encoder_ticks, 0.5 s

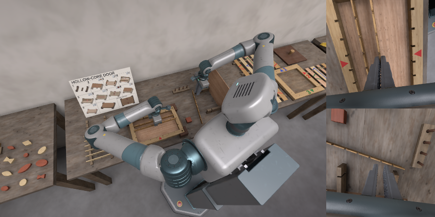R joints 101 56 -123 127 80 -67 -3, 463 -298 942, 0 0 -100, 97 -26 0, 14. L joints 68 32 -90 126 68 -91 -12, 435 102 898, 0 0 -100, -97 26 0, 3. Torso joints 792. Base. Camera 15 349 1904, 42 -31 -85, -57 -82 2
3198,2686,643,3496,2954,1288,2009,14,2819,2415,1022,3482,2818,1009,1916,3,792,0,0,2048

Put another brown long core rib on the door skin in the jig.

3198,2686,643,3496,2954,1288,2009,14,2818,2418,1021,3480,2815,1012,1912,0,792,0,0,2048
